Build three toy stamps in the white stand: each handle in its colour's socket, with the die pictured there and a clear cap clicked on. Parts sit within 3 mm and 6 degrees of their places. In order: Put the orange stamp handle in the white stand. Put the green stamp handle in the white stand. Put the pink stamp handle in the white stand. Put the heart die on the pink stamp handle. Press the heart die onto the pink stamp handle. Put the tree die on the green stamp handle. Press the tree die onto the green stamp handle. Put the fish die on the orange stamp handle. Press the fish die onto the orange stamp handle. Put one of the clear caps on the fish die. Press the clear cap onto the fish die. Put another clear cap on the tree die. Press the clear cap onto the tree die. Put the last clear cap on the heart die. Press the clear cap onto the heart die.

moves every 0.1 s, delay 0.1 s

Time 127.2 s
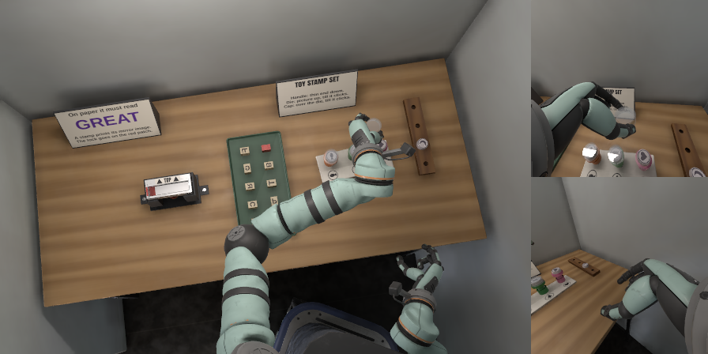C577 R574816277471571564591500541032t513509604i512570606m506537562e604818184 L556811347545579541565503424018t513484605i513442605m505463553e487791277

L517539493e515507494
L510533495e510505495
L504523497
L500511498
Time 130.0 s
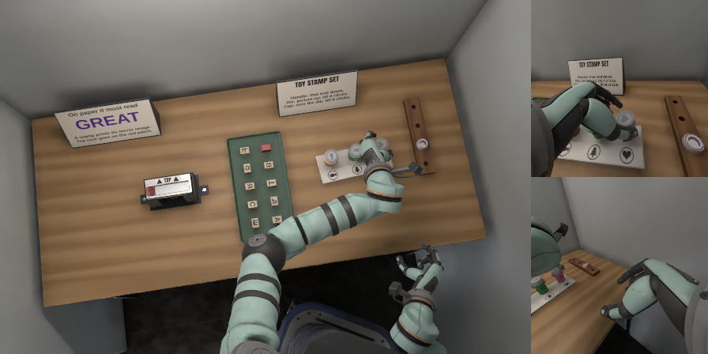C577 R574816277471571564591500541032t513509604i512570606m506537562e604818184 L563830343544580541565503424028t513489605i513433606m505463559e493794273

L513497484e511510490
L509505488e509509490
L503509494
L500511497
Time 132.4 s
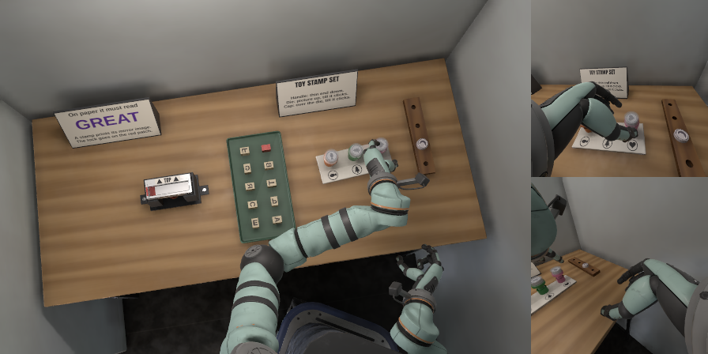C577 R574816277471571564591500541032t513509604i512570606m506537562e604818184 L561818334544580541565503424031t513490605i512431605m505463562e490799268

L481489485e482507492
L485493488e487504495
L492496493
hold
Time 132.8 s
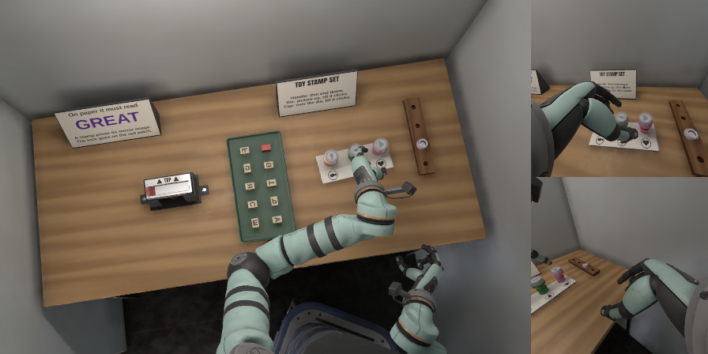C577 R574816277471571564591500541032t513509604i512570606m506537562e604818184 L554815329545579541565502424031t512491605i512431605m505463562e484802265

hold
hold
hold
hold
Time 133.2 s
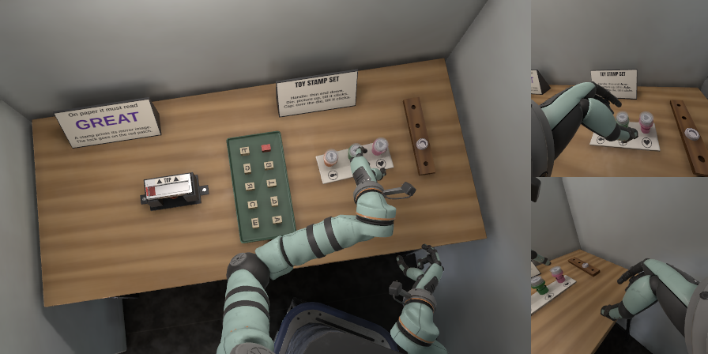C577 R574816277471571564591500541032t513509604i512570606m506537562e604818184 L554815329545579541565502424031t512491605i512431605m505463562e484802265

hold
hold
hold
hold
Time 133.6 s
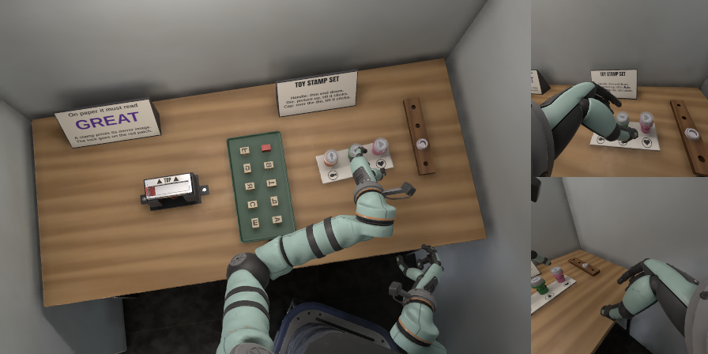C577 R574816277471571564591500541032t513509604i512570606m506537562e604818184 L554815329545579541565502424031t512491605i512431605m505463562e484802265

hold
hold
hold
hold
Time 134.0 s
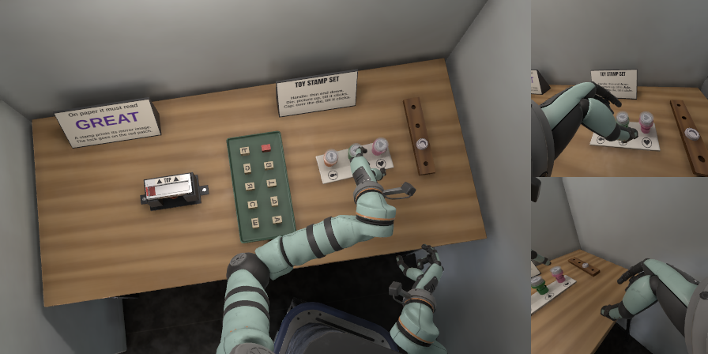C577 R574816277471571564591500541032t513509604i512570606m506537562e604818184 L554815329545579541565502424031t512491605i512431605m505463562e484802265

done
